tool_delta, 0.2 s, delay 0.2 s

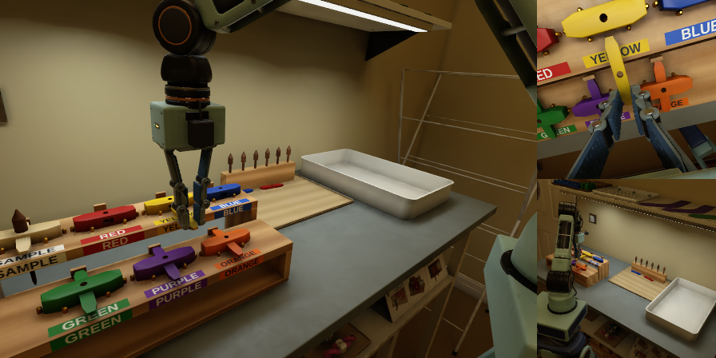R -113 243 445, 1 100 -1, 78 0 62, 15. Base. Camera 409, 3 36 93, 100 -7 0

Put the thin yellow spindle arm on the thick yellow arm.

R514500502500501500485
